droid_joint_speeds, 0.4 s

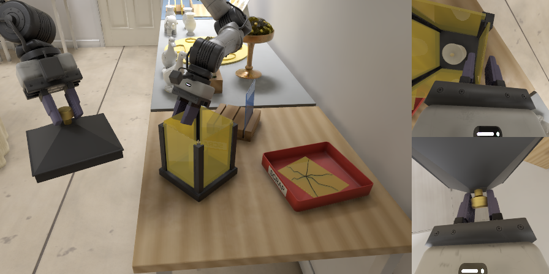R joints 74 23 -90 87 47 -55 50, 640 -25 1086, 55 27 -79, -44 90 0, 27. L joints 16 39 -31 104 -125 67 -26, 480 218 954, 28 -44 -85, -84 -54 0, 24. Torso joints 516. Base. Camera 1185 101 1376, -80 20 -56, 24 97 1

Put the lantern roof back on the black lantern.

[-0.02, -0.30, 0.02, -0.14, -0.02, -0.04, -0.04, 1.00, -0.11, 0.26, 0.15, 0.35, 0.15, 0.09, 0.13, 0.32, 0.000, 0.000, 0.000, 0.000]
